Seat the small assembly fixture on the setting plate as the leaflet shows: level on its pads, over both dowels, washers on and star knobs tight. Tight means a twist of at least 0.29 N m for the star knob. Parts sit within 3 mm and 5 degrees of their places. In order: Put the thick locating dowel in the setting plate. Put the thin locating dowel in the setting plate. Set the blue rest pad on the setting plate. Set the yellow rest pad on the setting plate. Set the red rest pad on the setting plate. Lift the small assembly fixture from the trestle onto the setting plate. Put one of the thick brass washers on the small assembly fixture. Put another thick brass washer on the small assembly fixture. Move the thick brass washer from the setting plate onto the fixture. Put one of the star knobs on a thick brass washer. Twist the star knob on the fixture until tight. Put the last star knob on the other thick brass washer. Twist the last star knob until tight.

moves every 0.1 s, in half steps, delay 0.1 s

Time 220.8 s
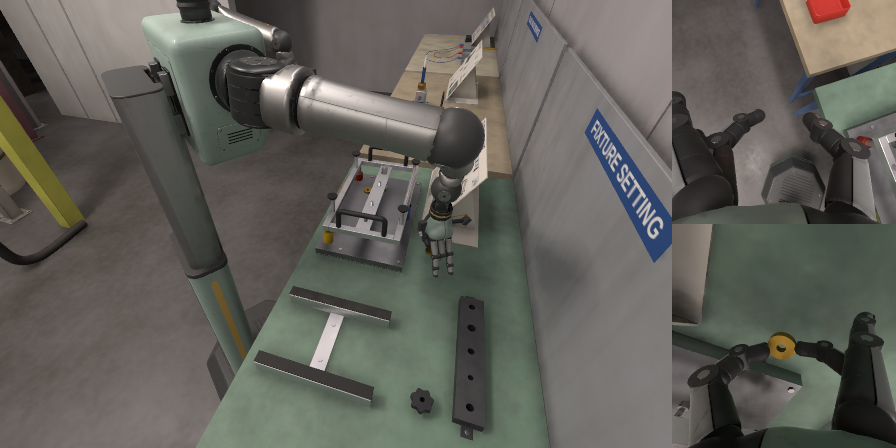C541 R570676424500600500522500402025t500476629i523586642m500519630r477581644e547558370 L478631581537582544576500435044t500531645i523398629m500470647r477400632e388543582

R479414537503494500500
R476404540503494500500
R474402544501494502500e505458509
R472404548501492502500e506458521
R470406555501492502500e508460527
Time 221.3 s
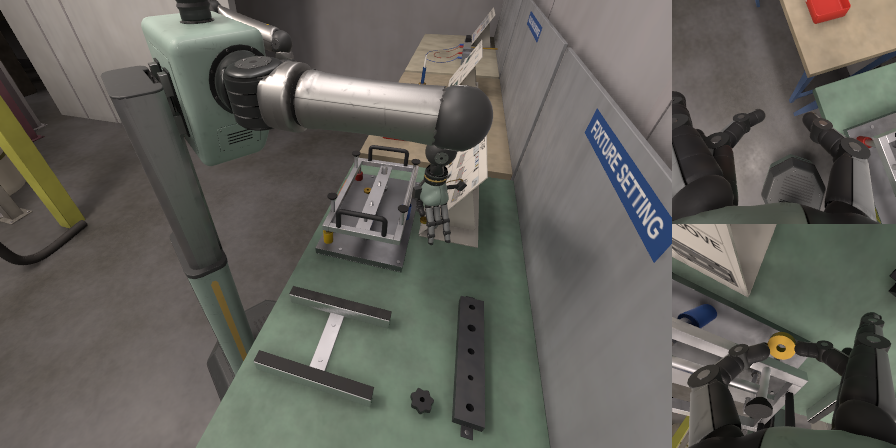C541 R563648438499600503529503404025t500476629i523589640m500519630r477578645e548548370 L477631581537582543576500435044t500531645i523398629m500470647r477400632e388544582

R463418563501492502500e511466542
R458432572501490502500e514466556
R452448584504490502500e513462571
R449462590504490502500e511460581
R447476594503490500500
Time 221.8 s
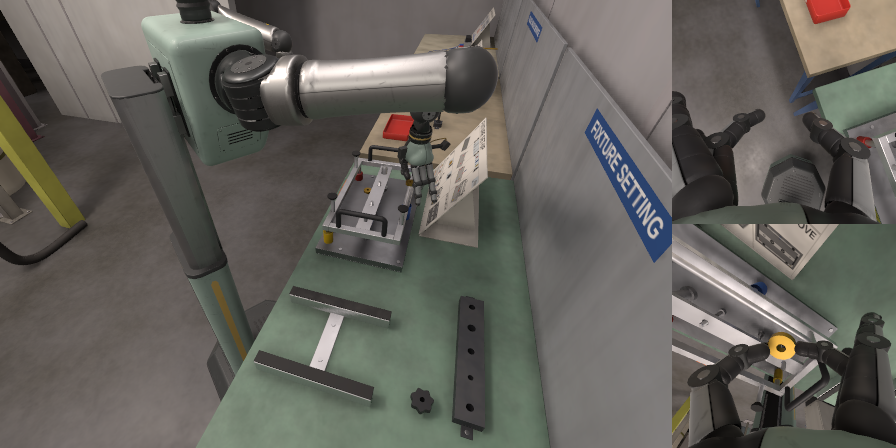C541 R552634457498600505537505407025t500476629i523589640m500519630r477578645e551537385 L477631581537582544576500435044t500531645i523398629m500470647r477400632e388544582

R445488595503492500500
R445506595503492500500
R447524591503492500500
R451540586503492500500
R456552576503494500500
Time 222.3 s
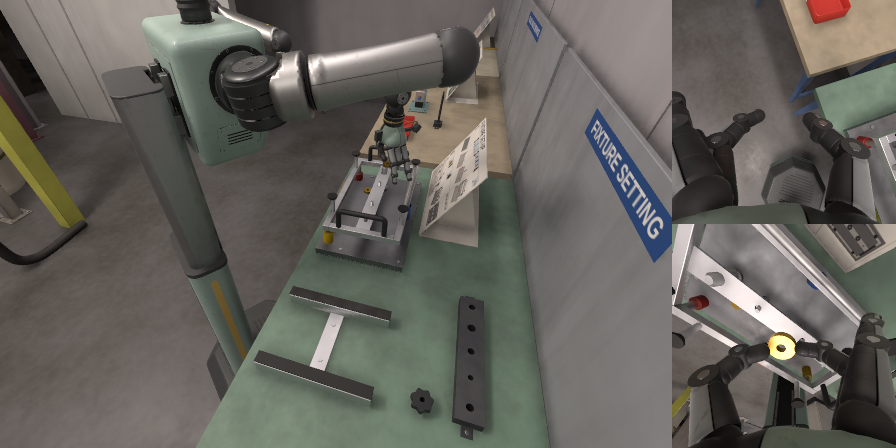C541 R537639486497600506544507411025t500476629i523589640m500519630r477578645e551540411 L477631582537582544576500435044t500531645i523398629m500470647r477400632e388544582

R470564549503496500500
R485568522
R494552505503498500500
R498532497
R501512494
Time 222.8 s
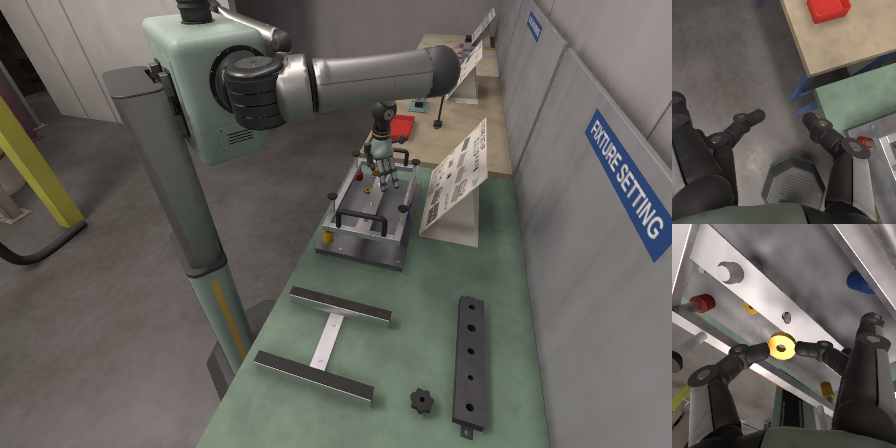C541 R533653491496600507546508412025t500476629i523589640m500519630r477578645e550549421 L477631581537582544576500435044t500531645i523398629m500470647r477400632e388544582

hold
hold
hold
hold
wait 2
R501500494
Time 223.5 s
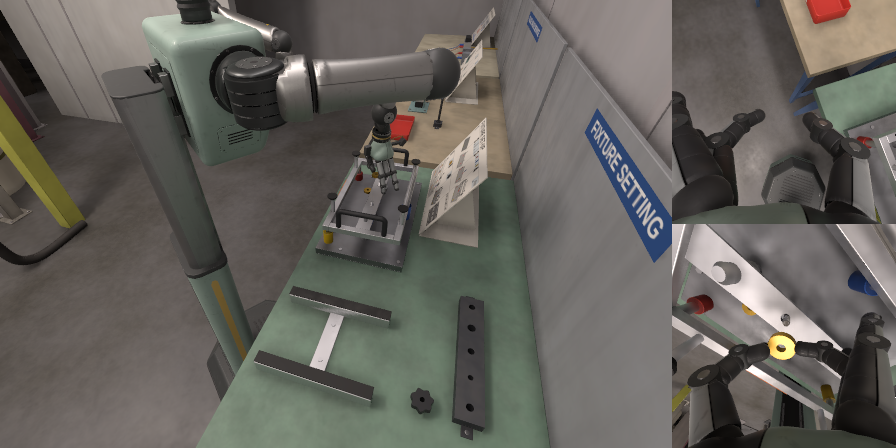C541 R533653491497600508546508412025t500476629i523589640m500519630r477578645e550549421 L477631582537582543576499435044t500531645i523398629m500470647r477400632e388544582

hold
hold
hold
R504504499
R510512503
R512516503
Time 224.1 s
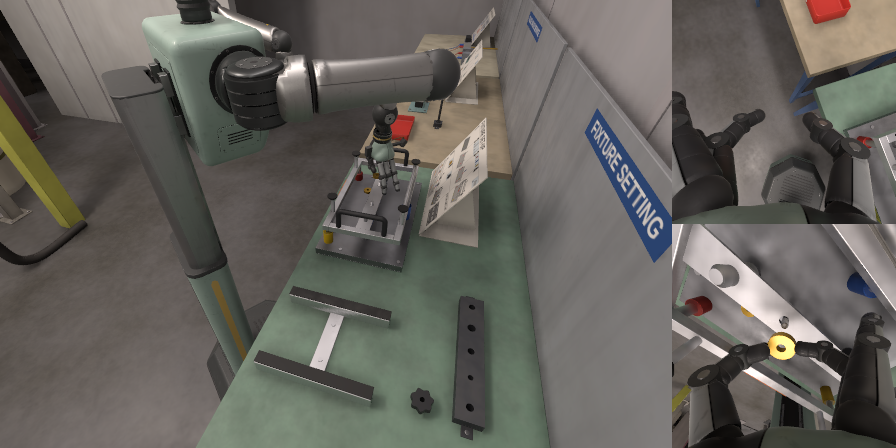C541 R535655491497600508546508412025t500476629i523589640m500519630r477578645e550550421 L477631581537582543576499435044t500531645i523398629m500470647r477400632e388544582

R513516500
R507510499
R504506499
R502504499
R500506497
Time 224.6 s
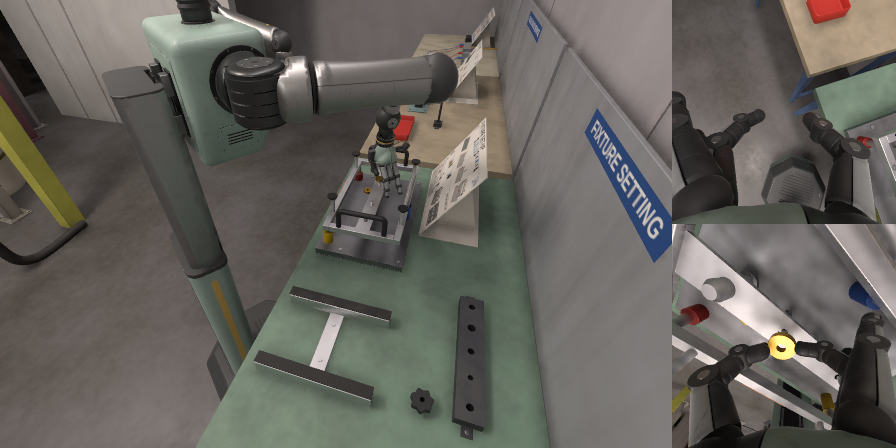C541 R537658492497600508546508412025t500476629i523589640m500519630r477578645e550552422 L477631581537582543576499435044t500531645i523398629m500470647r477400632e388544582

R499508496
R499510496
R500514497
R499514498
R499508498
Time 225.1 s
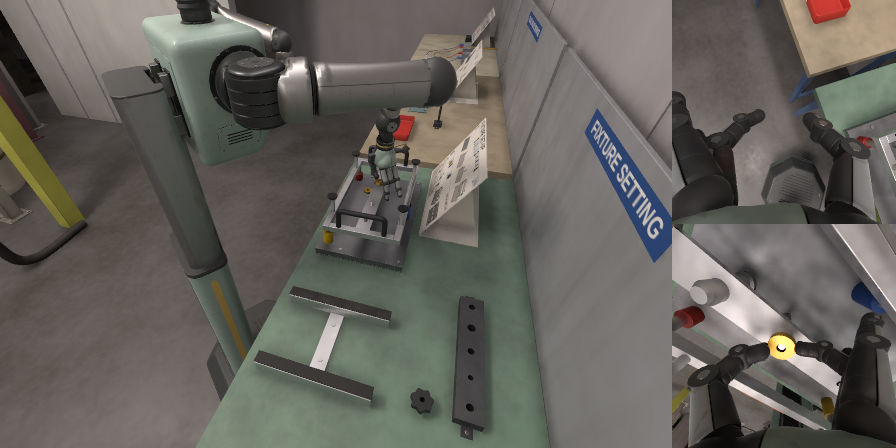C541 R537662492497600507546508412025t500476629i523589640m500519630r477578645e549554422 L477631582537582543576499435044t500531645i523398629m500470647r477400632e388544582

hold
hold
hold
hold
R498506497t500504498m500495498
R498514497t500499500m500499500
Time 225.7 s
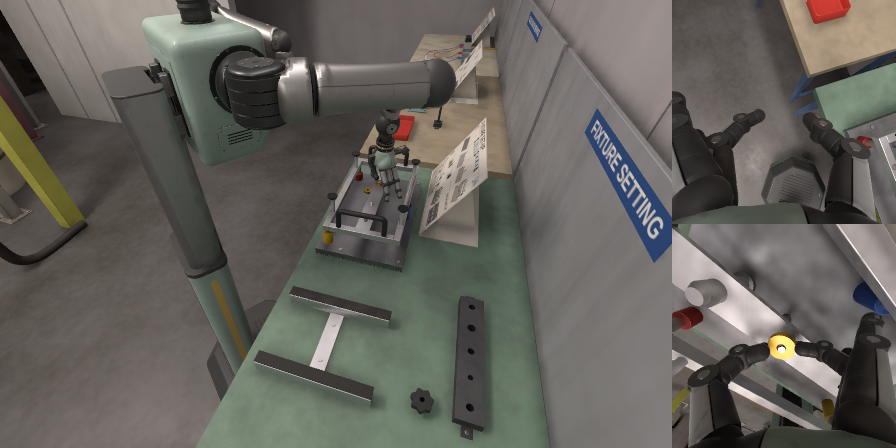C541 R537662492497600508546508412025t500476629i523589640m500519631r477578645e549555422 L477631581537582543576499435044t500531645i523398629m500470647r477400632e388544582

Rm500501500
R500502497
R500502497t500498501m500501500
hold
Rt500494501i500501499m500505500r500502499
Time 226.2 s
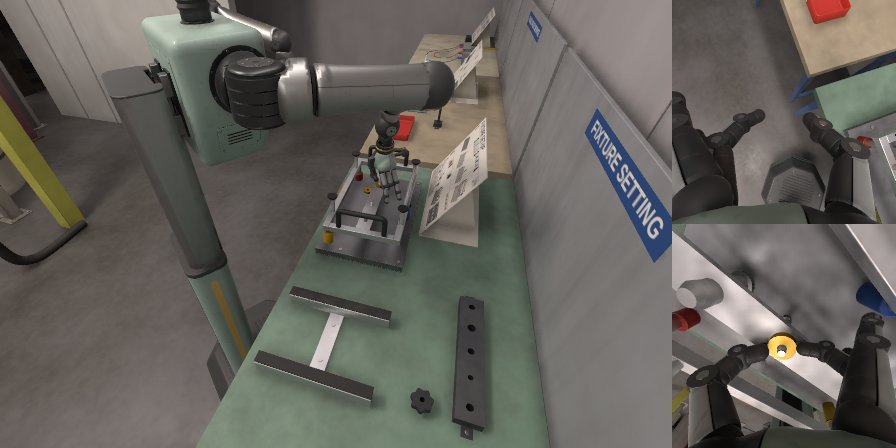C541 R537664492497600508546508412029t500474629i523589640m500521631r477578645e549556423 L477631582537582543576499435044t500531645i523398629m500470647r477400632e388544582

R500496497t500491500i500507495m500510500r500512494
R499480496t500493500i500509493m500511499r500517490
R498462497500504500500t500502500i500508494m500503500r500516490
R491456505499522498500t500501500m500501500r500512491
R484462512496542498500t500498500i500504497m500502500r500508494
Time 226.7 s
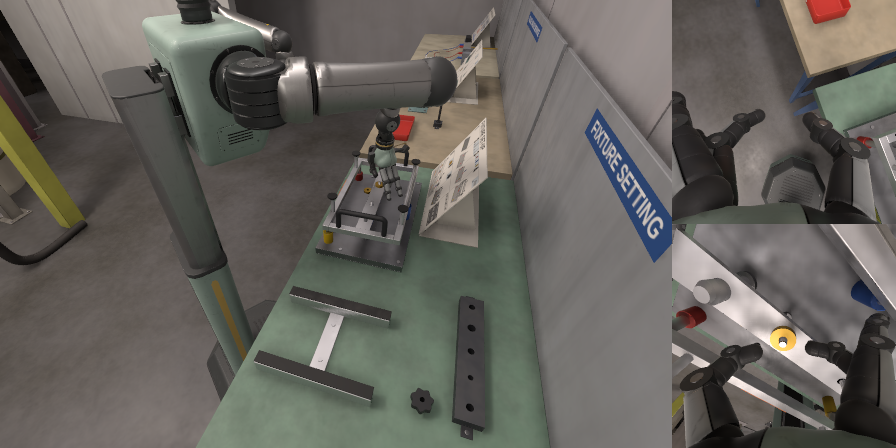C541 R536657493498600507539508408042t500470629i523594637m500529631r477596634e550553422 L477631581537582544576499435044t500531645i523398629m500470647r477400632e388544582

R472476525493562498500t500493504i500504497m500506504r500506496
R462488536490574497500t500490510i500504497m500509509
R459496538492574496500t500490512i500504496m500511513r500501499e472508571
R463496534495566494500t500490512i500504496m500510512e472494564
R472496522496548495500t500490507m500510507r500502498e476490547
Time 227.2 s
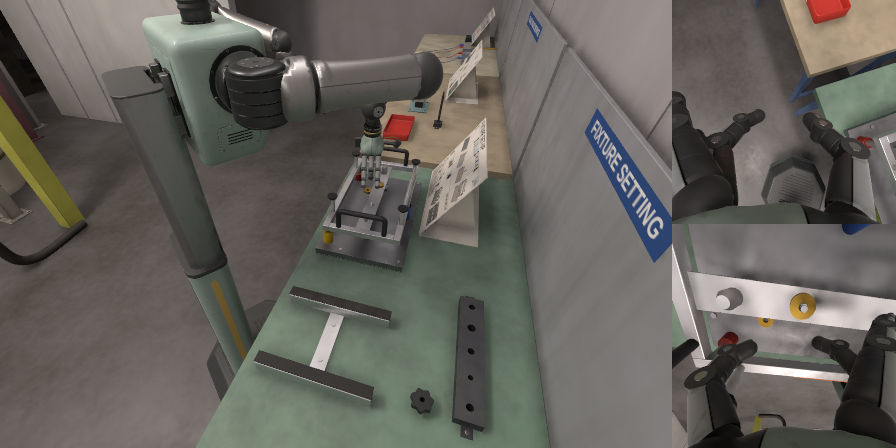C541 R526654502503600500474500404071t500456643i523597634m500544645r477600632e544553437 L477631582537582543576499435044t500531645i523398629m500470647r477400632e388544582

R480496513499530498500t500491504i500502498m500508503r500503497e483488537
R489496506499514498500i500503498e488494520
R497498500
Rt500499499
Ri500504497
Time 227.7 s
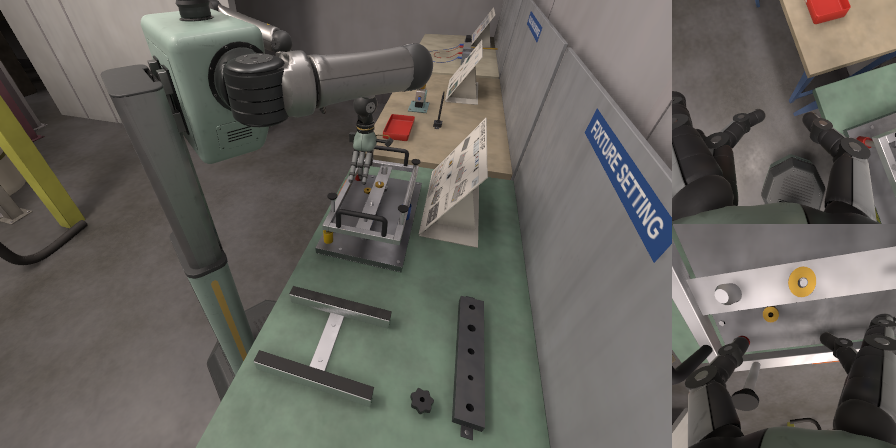C541 R525654504504600498465499406085t500448645i523598634m500550647r477600631e541552442 L477631581537582543576500435044t500531645i523398629m500470647r477400632e389543582

R499500496t500498500i500504497m500502500
R498512494500498497500t500494500i500504496m500506500
R497528493501498494500t500494500i500503497m500506500
R497536493502498496500t500495500i500504497
R498538494
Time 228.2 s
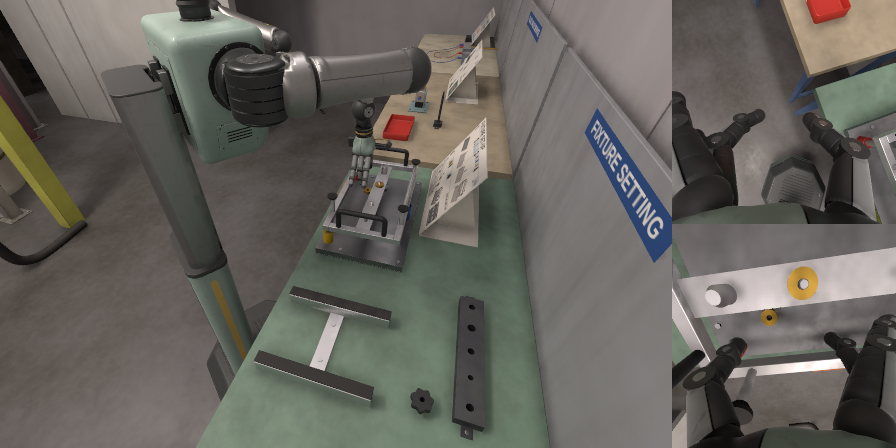C541 R524659503506600498466501406095t500443645i523600632m500556647r477600631e541555442 L477631582537582543576499435044t500531645i523398629m500470647r477400632e388543582

R502538496i500503497
R502538496
R502538496
R502538496
R502538496
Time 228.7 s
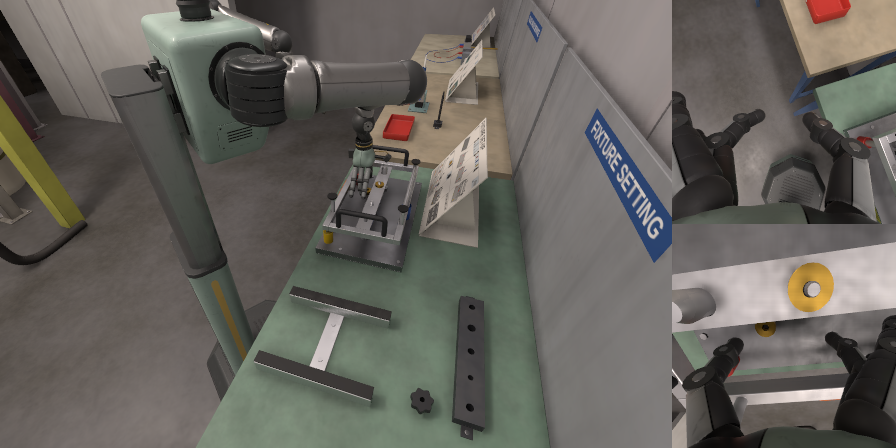C541 R525670503506600498466501406097t500442645i523603629m500556647r477600631e539562443 L477631582537582543576499435044t500531645i523398629m500470647r477400632e388543582

R502534496
R500520497
R500504497
hold
hold
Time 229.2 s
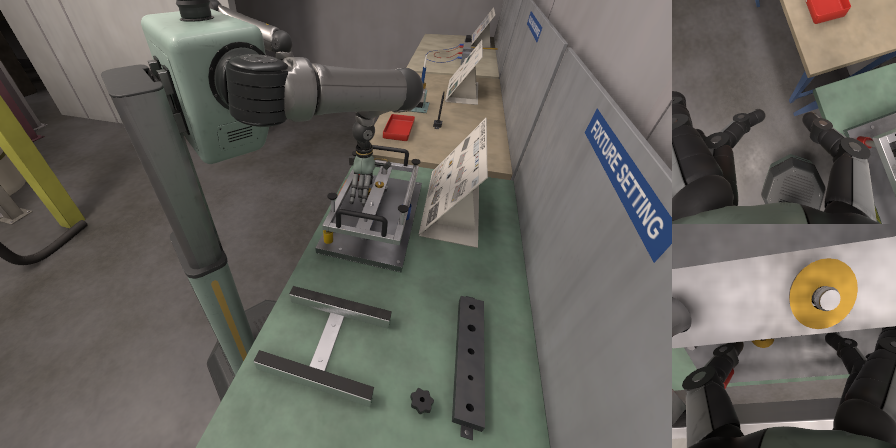C541 R525675503506600499466501406097t500442645i523603629m500556647r477600631e539565443 L477631582537582543576499435044t500531645i523398629m500470647r477400632e388543582

R500504497
R500512497
R500514497
R499510496
R498504494
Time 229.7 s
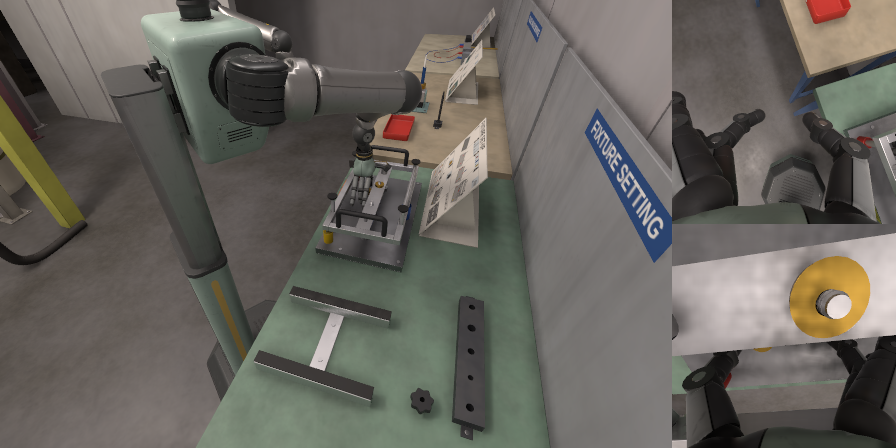C541 R525678503506600499466501406097t500442645i523603629m500556647r477600631e538567444 L477631582537582543576499435044t500531645i523398629m500470647r477400632e388543582

R498500491
R496498485
R494498479
R494498477
R494498477
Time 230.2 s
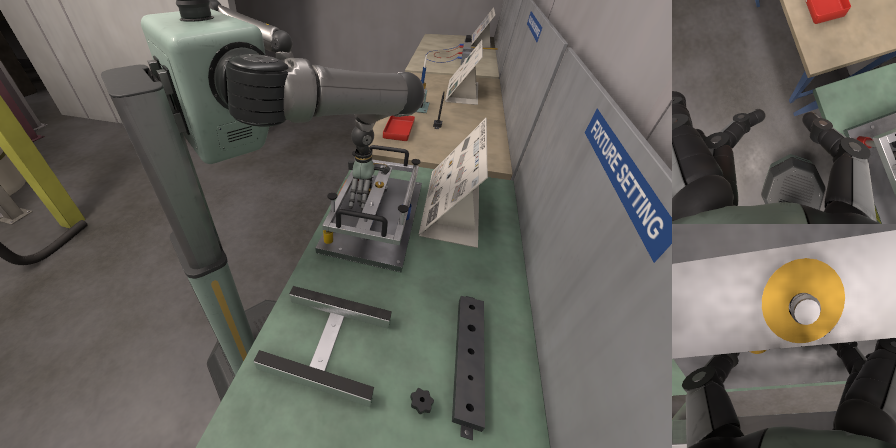C541 R524678498506600499466501406097t500441645i523603629m500556647r477600631e540567441 L477631581537582543576499435044t500531645i523398629m500470647r477400632e388543582

R493498475
R491498476
R494498479
R495498484t500503500m500498500r500502498
R498490494t500506500m500495500
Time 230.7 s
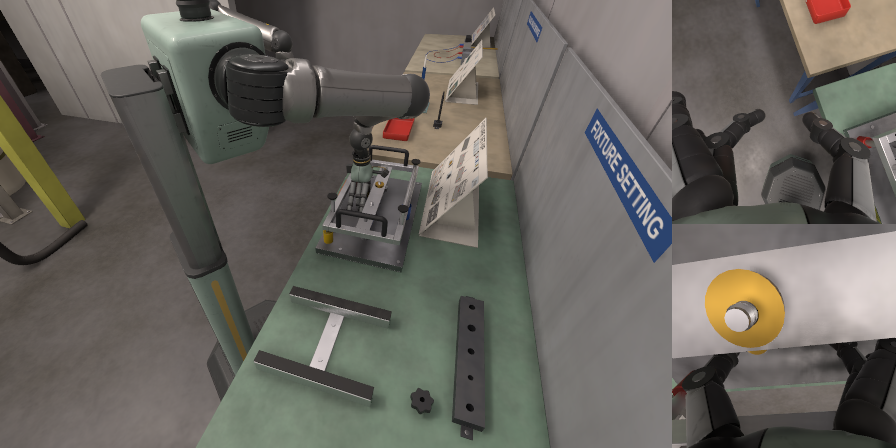C541 R523678494506600499466501406097t500442645i523603629m500556647r477600631e542567437 L477631582537582543576499435044t500531645i523398629m500470647r477400632e388543582

R501478504t500509500m500491500
R501472514t500511500m500489500r500503497
R501474517501498502500m500489495
R502474519500498503500t500506499m500489491
R502472519500498503500t500505497m500489487
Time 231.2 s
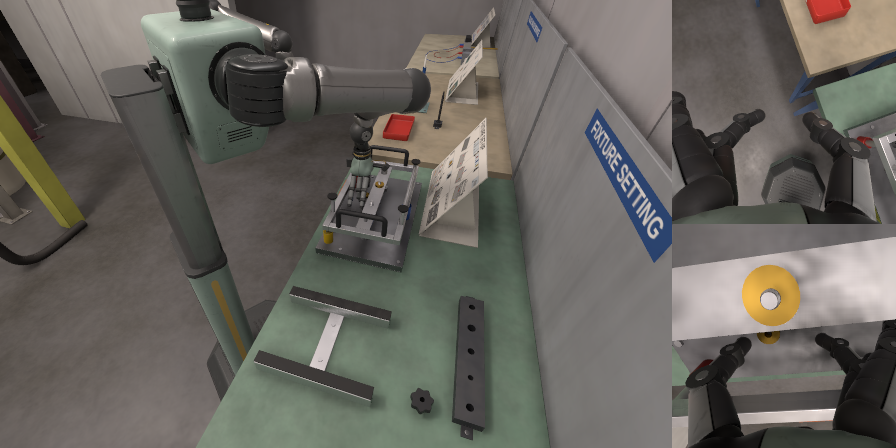C541 R523671499505600499467501406067t500453645i523603629m500538640r477599632e541563439 L477631582537582543576499435044t500531645i523398629m500470647r477400632e388543582

R501474517502498503500t500506494m500495493
R501478514502498503500t500507491m500496493
R501486507t500509488m500497496
Rt500507491
Rt500502496
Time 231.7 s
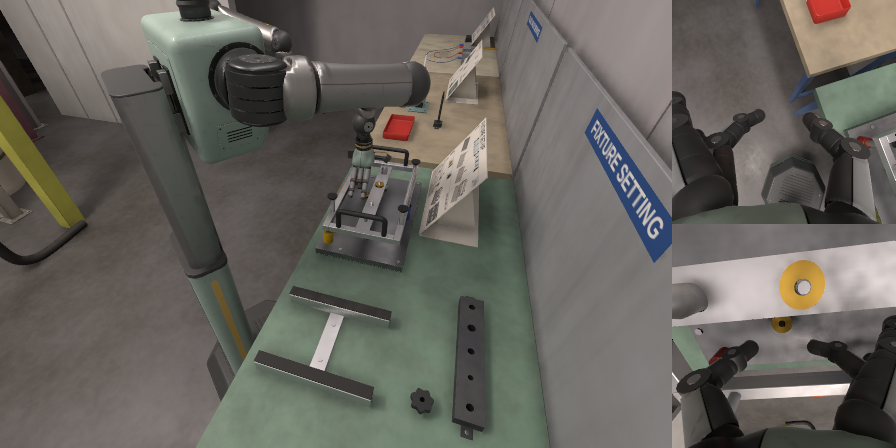C541 R524667502503600500468501405049t500465633i523603629m500532631r477599632e541561440 L477631581537582543576499435044t500531645i523398629m500470647r477400632e388543582

Rt500501497
Rt500501498
R500502497t500502499m500499499
R503516498499502498500t500500503i500498502m500495498r500503498
R503534498t500499502i500500501m500500499r500504497
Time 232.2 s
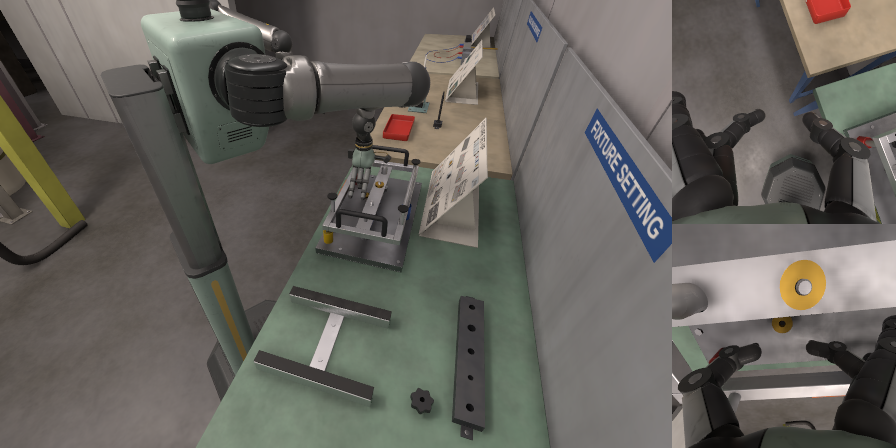C541 R524669502504600499467501406046t500467630i523602629m500530630r477599632e541561441 L477631581537582544576499435044t500531645i523398629m500470647r477400632e388543582

R503540498499502498500t500501500m500499500r500503497
R505540496t500501498m500502501
R503536498r500502498
R500534497i500501499m500499501r500502498
R500532497t500504499m500495500
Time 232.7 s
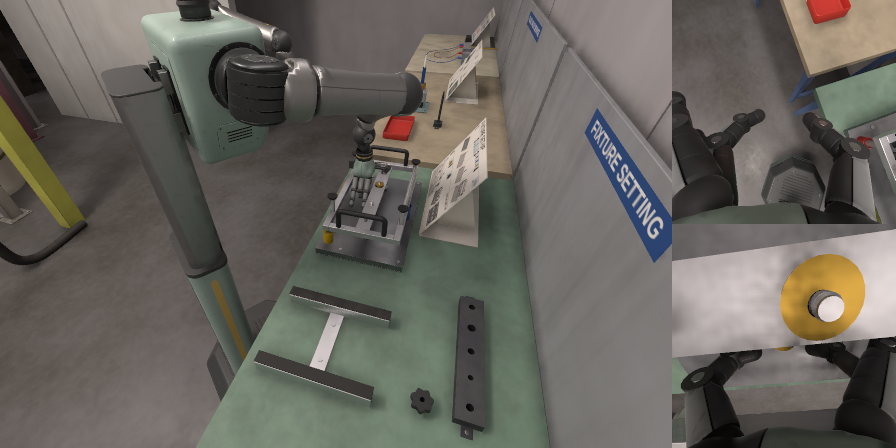C541 R525680502504600499466500406045t500467629i523601631m500530631r477600631e538568443 L477631582537582543576499435044t500531645i523398629m500470647r477400632e388543582

R502528496
R500514497m500495500r500503497
Rt500505501m500496501
Rt500505501m500496501
Rm500496501
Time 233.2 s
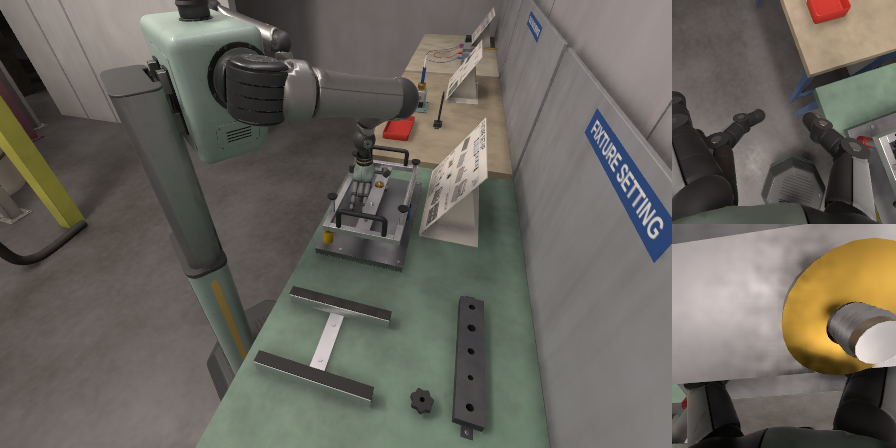C541 R525683502504600498466500406033t500472628i523601631m500523630r477601631e537570444 L477631581537582544576499435044t500531645i523398629m500470647r477400632e388543582

R499508496500500500500m500496501
Rt500503501m500496501
Rm500501501
R498506494t500500499i500501499m500498499r500501499e498498501
R498500494t500502499i500498501m500494498r500498502
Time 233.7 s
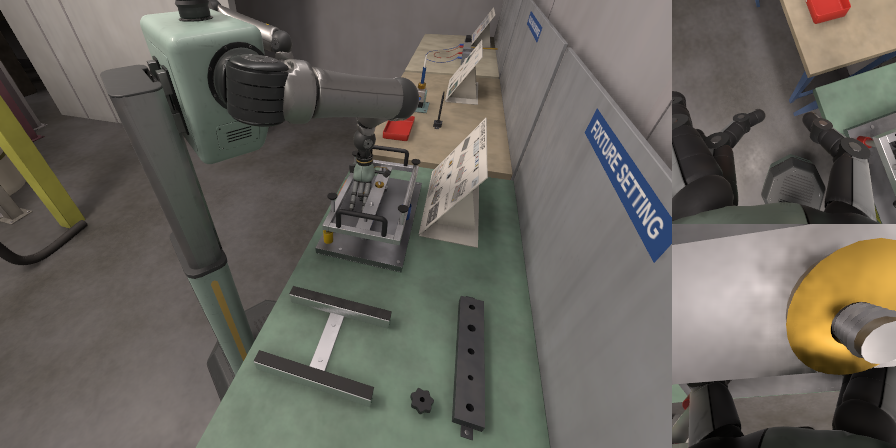C541 R525683502504600499466500406028t500475628i523601631m500521630r477601630e537570444 L477631581537582543576499435044t500531645i523398629m500470647r477400632e389543582

R498494494t500504498i500495504m500490496r500494505
R499486496i500493505r500492506
R498478497t500507498i500494504m500491497r500492506
R498476497t500507498i500496503r500494505
R498472497t500508498m500491497r500493504
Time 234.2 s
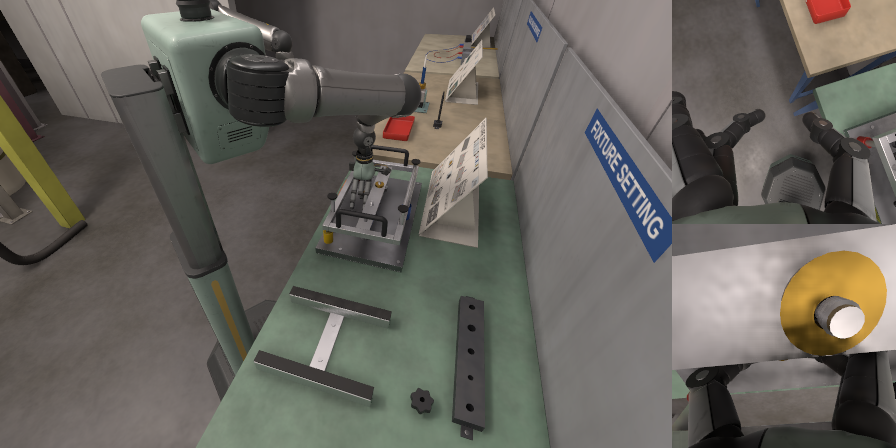C541 R525679502504600498466500406025t500475629i523588641m500518630r477592638e538567443 L477631581537582543576499435044t500531645i523398629m500470647r477400632e388543582

R499468498t500508497i500501499m500490496r500493504
R499464498r500494504
R498460497r500493504
R498456497
R499452498r500497501
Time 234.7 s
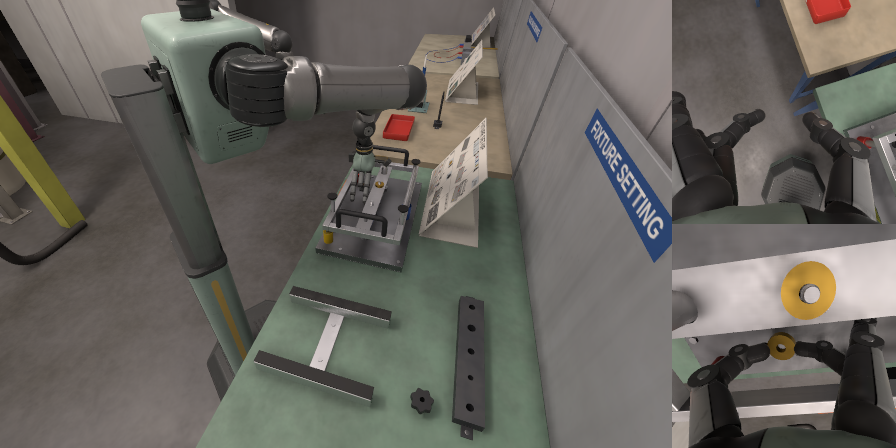C541 R524669502504600499466500406025t500476629i523585643m500518630r477582643e540561442 L477631582537582543576499435044t500531645i523398629m500470647r477400632e388543582

R496450498r500498501
R496450498r500498501
R499454498
R499460498
R498468497
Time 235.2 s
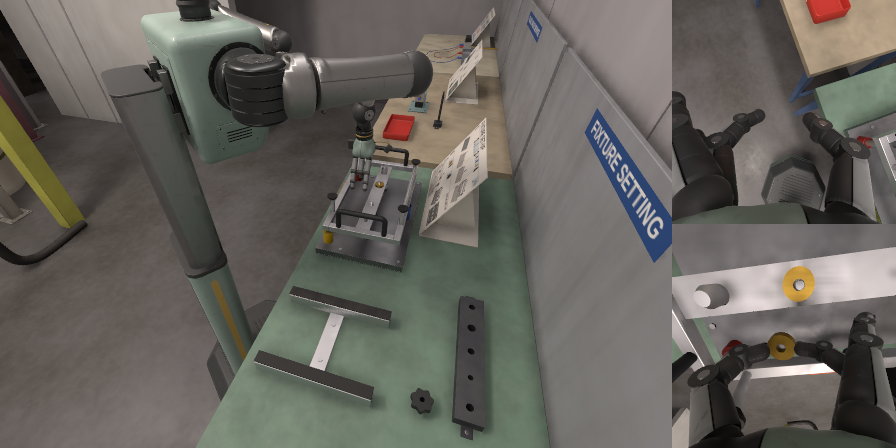C541 R524657502504600499466500406025t500476629i523585643m500518630r477580645e542554440 L477631582537582543576499435044t500531645i523398629m500470647r477400632e388543582

R498480497
hold
hold
hold
R517494479500510500500
R532486457502522499500e520482461
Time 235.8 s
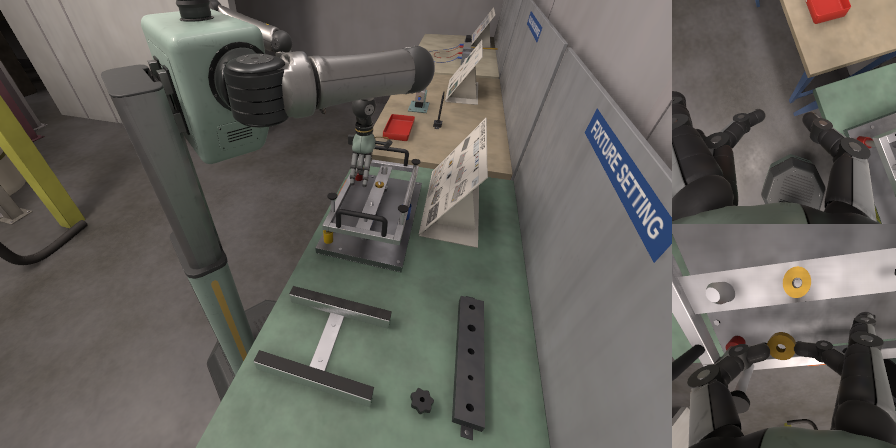C541 R524654502504600498466500406025t500476629i523585643m500518630r477580645e543553439 L477631582537582543576499435044t500531645i523398629m500470647r477400632e388543582

R539478428503536498500e530462438
R535470403503552498500e535468413
R511466389506562498500e531472401
R487470390505564496500e523464413
R467494411503554498500e510488446
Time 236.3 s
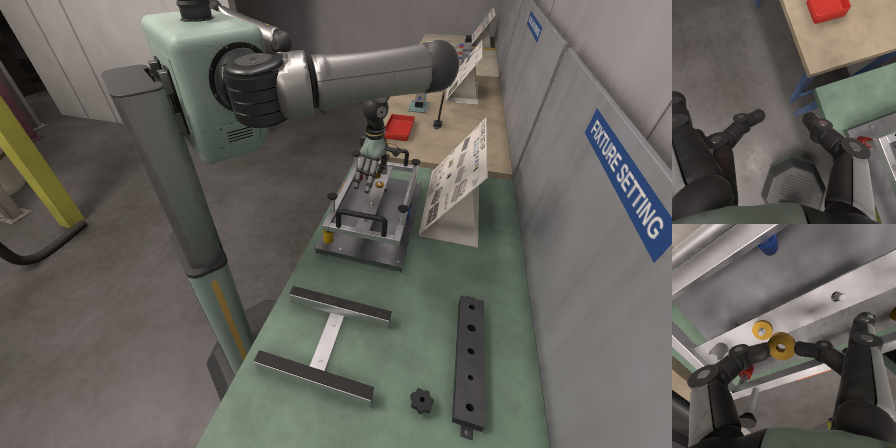C541 R531648479506600500428504430025t500476629i523585643m500518630r477580645e551543416 L478631581537582543576500435044t500531645i523398629m500470647r477400632e388543582

R461520439502540499500e506516469
R474532467500522500500
R491528489
R499516498
hold
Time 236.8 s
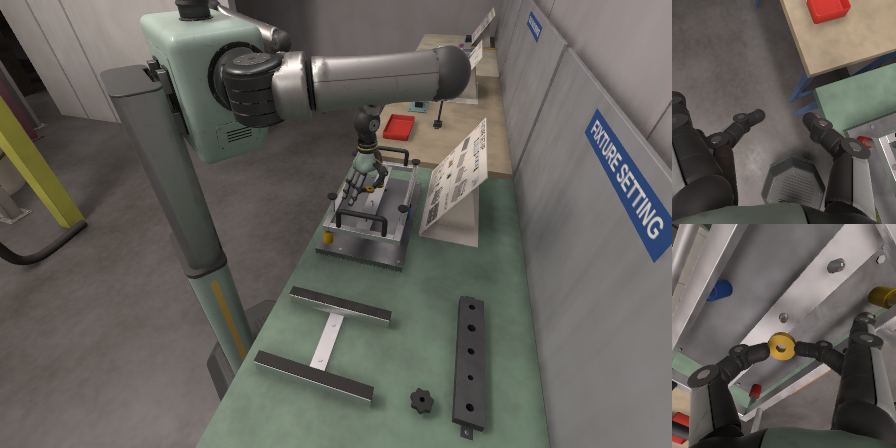C541 R525653468507600499413505451025t500476629i523585643m500518630r477580645e552547412 L477631582537582543576499435044t500531645i523398629m500470647r477400632e388543582

hold
R499498496
R499500496 Le503508500
R503506490
R506512485
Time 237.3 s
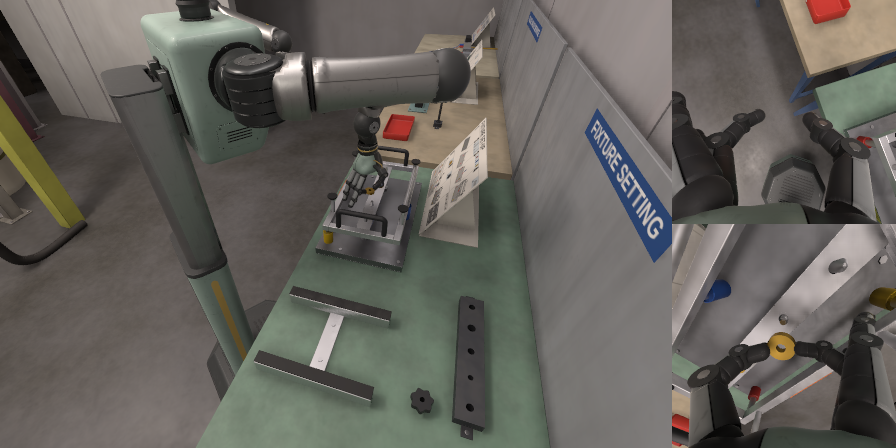C541 R525654467507600499413505450025t500476629i523585643m500518630r477580645e552549411 L477631581537582543576499435044t500531645i523398629m500470647r477400632e388544582

R508514481
R507516479
R504512486
R501506492
R501506494
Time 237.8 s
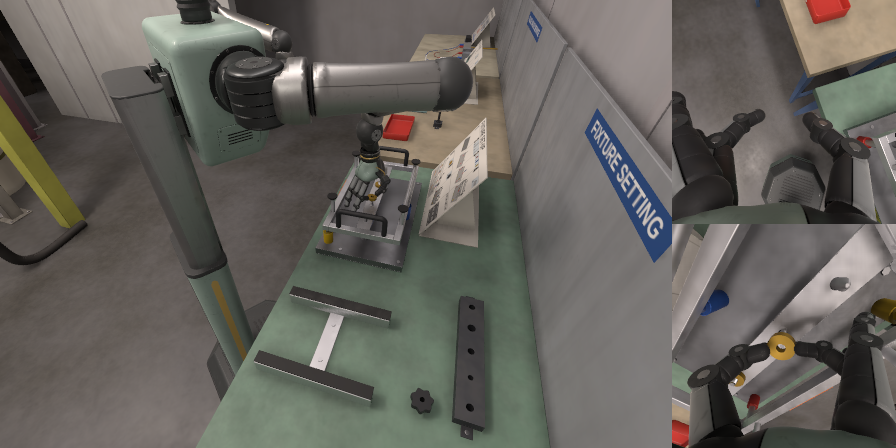C541 R527657464507600499413505450025t500476629i523585643m500518630r477580645e552551408 L477631581537582544576500435044t500531645i523398629m500470647r477400632e388544582

R500508497
R499508498
R498508497
R498512497
R499514498
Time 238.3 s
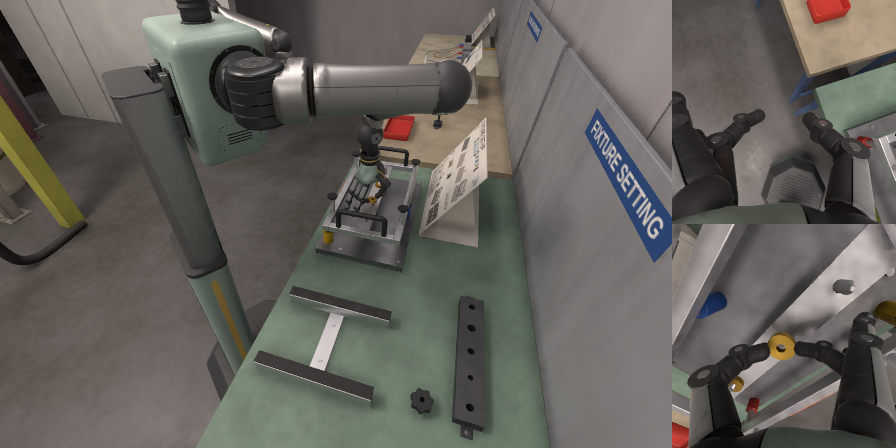C541 R527660463507600499413505450025t500476629i523585643m500518630r477580645e552553408 L477631581537582543576499435044t500531645i523398629m500470647r477400632e388544582

R500508497
R500502497
hold
hold
R499506498t500504498i500502499m500495498
R499514498t500501500i500501500m500499500
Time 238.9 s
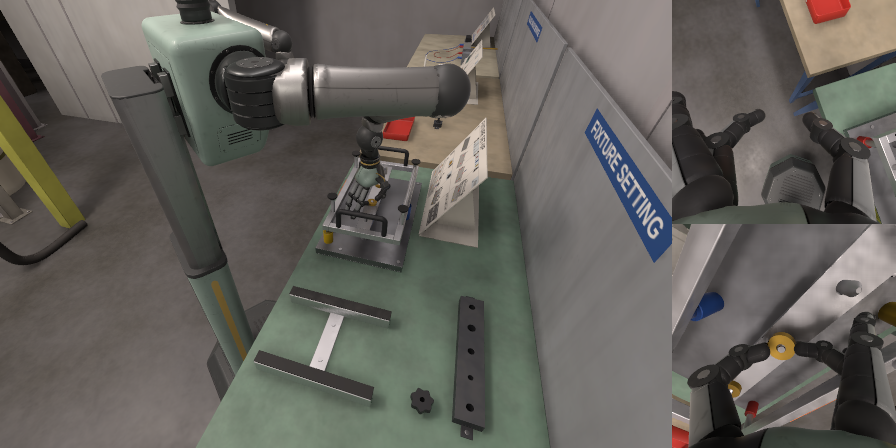C541 R527662463507600499413505450025t500476629i523585643m500518630r477580645e552554408 L477631581537582543576499435044t500531645i523398629m500470647r477400632e388544582

Rt500499500m500501500
hold
Rt500498501i500499500m500501500
Rt500498500i500501500m500501499r500501499
Rt500494501i500503498m500506500r500505497
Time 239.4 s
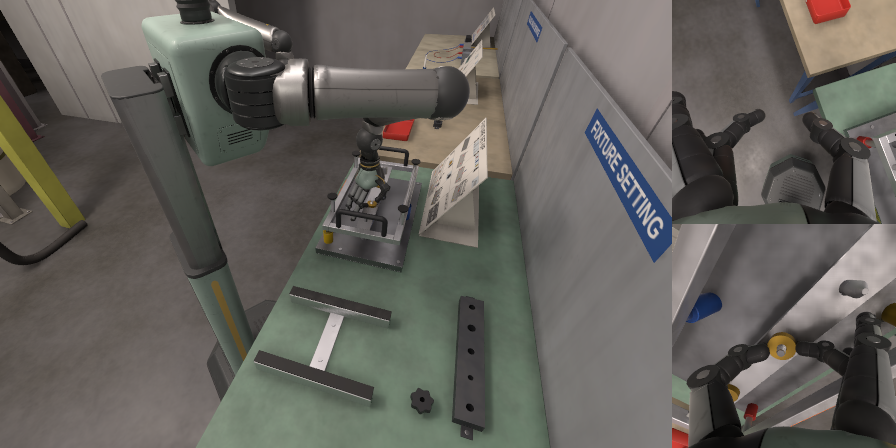C541 R527664464507600499413505450028t500475629i523584643m500521631r477579645e552555408 L477631581537582543576499435044t500531645i523398629m500470647r477400632e388544582

R500496497t500491500i500511493m500510500r500514492
R499482496t500494500i500511492m500508500r500514492
R498464497t500498500i500513490m500504500r500513491
R499450498r500510492
R499442498t500501500i500508493r500508493
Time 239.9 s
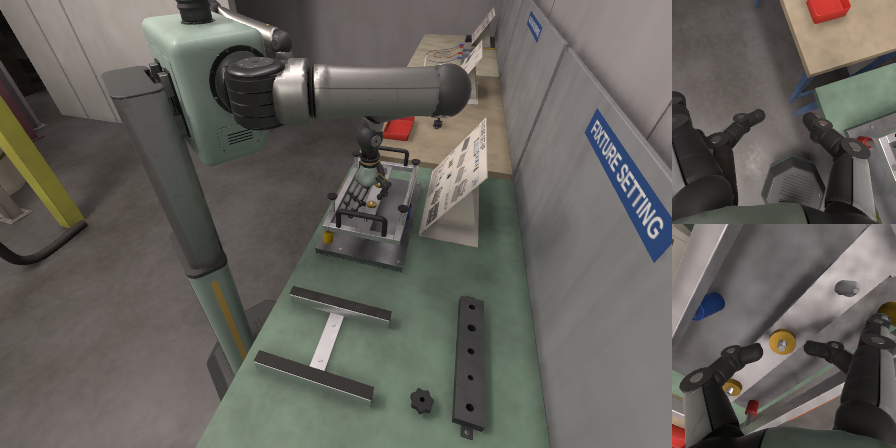C541 R527658463507600499413505450043t500468629i523595635m500529631r477595635e552551407 L477631581537582543576499435044t500531645i523398629m500470647r477400632e388544582

R499446498i500507494r500506495
R499454498i500504496e499466498
R500474497i500504496
Ri500502498
hold
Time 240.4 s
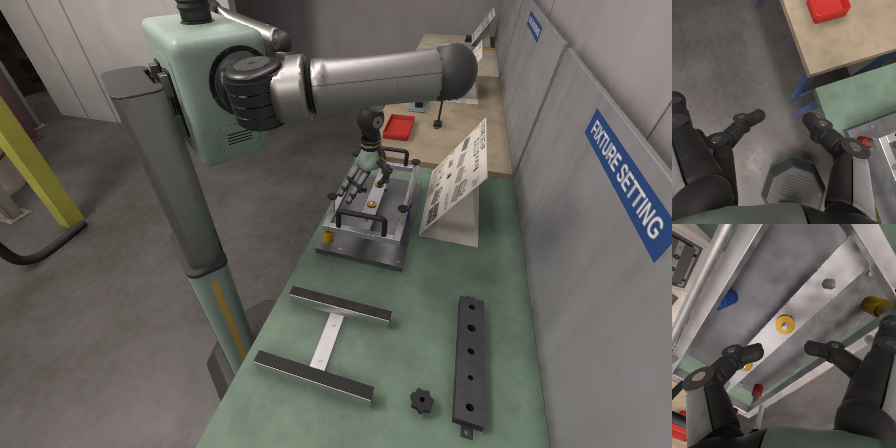C541 R527647463507600499413505450042t500469629i523603629m500529631r477603629e552544406 L477631581537582543576499435044t500531645i523398629m500470647r477400632e388544582

hold
hold
hold
R496500498
hold
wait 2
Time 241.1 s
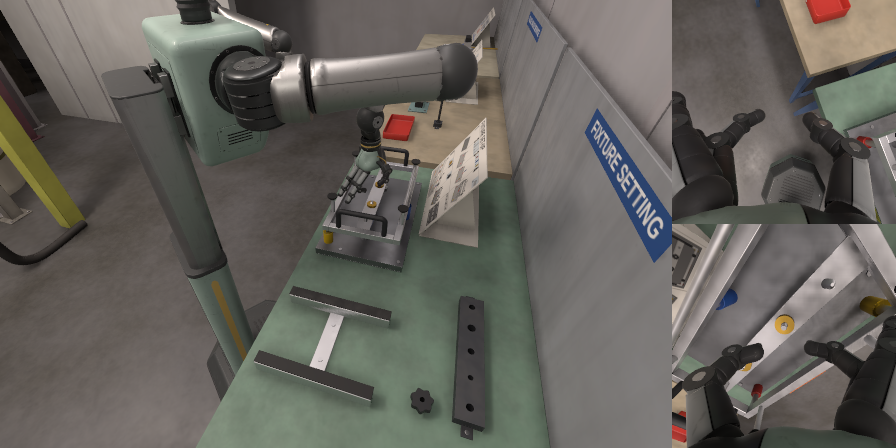C541 R527648463507600499413505450042t500469629i523603629m500529631r477603629e552544406 L477631581537582543576499435044t500531645i523398629m500470647r477400632e388544582

Rt500499502i500498501m500502502r500499501
Rt500492509i500492507m500511510r500492507
Rt500473517i500482513m500527516r500482513
Rt500463515i500476515m500534514r500475515
Rt500465508i500479512m500528507r500478512
Ri500487506m500515501r500487506
Rt500489498m500510499
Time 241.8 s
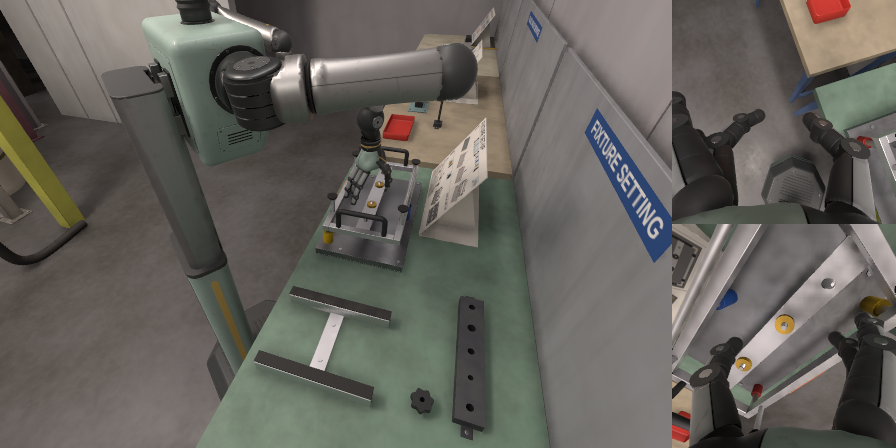C541 R527648463507600499413505450118t500431647i523578645m500567648r477577645e552544406 L477631581537582543576499435044t500531645i523398629m500470647r477400632e388544582

hold
hold
R499478498
R499454498e496460498
R500442497e493442498
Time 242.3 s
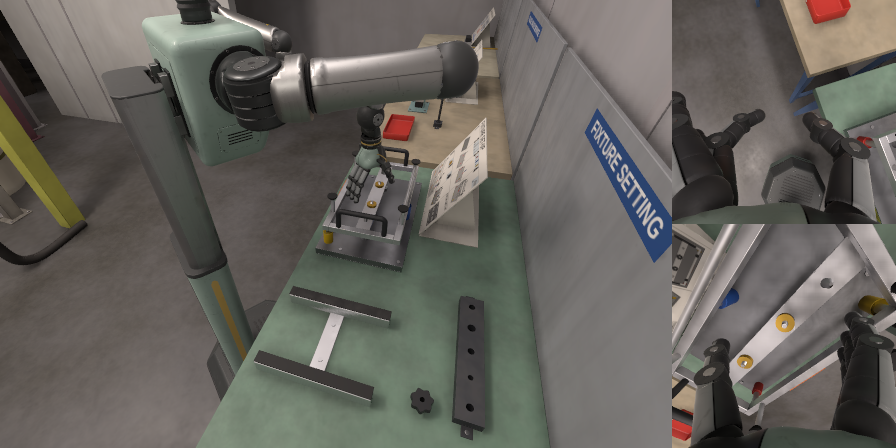C541 R527641464507600499413505450126t500424645i523574646m500574647r477574647e552540405 L477631581537582543576500435044t500531645i523398629m500470647r477400632e388544582

R501438494t500502500i500498500m500498500r500498500e493442491
R503440485500498500500t500505500i500494500m500494500r500494500e489440480
R512442470500496500500t500508500i500492500m500491500r500492500e487442462
R525460439500492503500t500510500i500490500m500490500r500490500e490468423
R539482408498486504500t500510500i500490500m500490500r500490500
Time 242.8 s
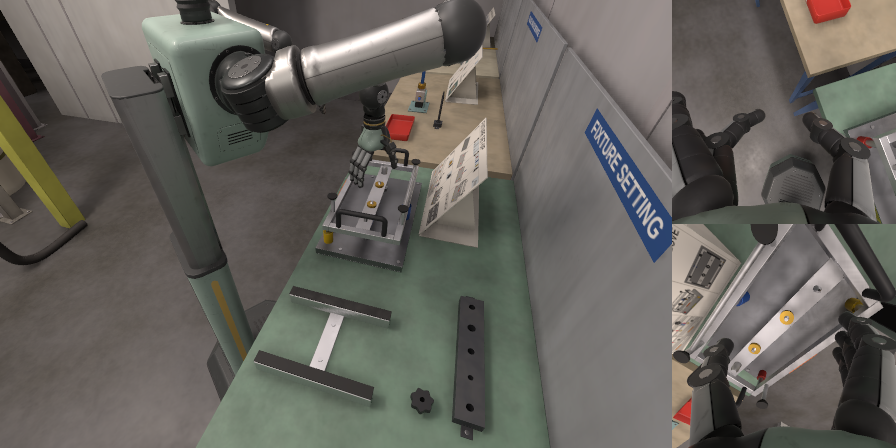C541 R530628457506600500415505447115t500432646i523565647m500565647r477565647e549526395 L477631582537582543576499435044t500531645i523398629m500470647r477400632e388544582

R545506393498484501500t500508500i500489500m500490500r500490500
R545522393498486501500t500507500i500489500m500490500r500489500
R539526392498486501500t500506499i500489500m500490499r500489500
R535526390498484501500t500506499i500489500m500490500r500489500
R529526389498482501500t500507499i500489500m500489500r500489500
